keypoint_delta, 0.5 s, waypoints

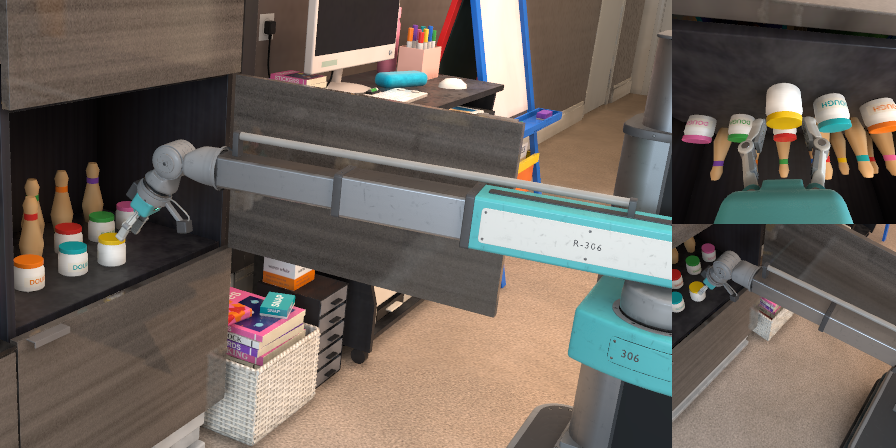R -365 616 1700, -49 85 18, -35 0 -94, 40. Camera 1207, 3 31 95, 100 -8 0

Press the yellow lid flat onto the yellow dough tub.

R584504468530511521509511465
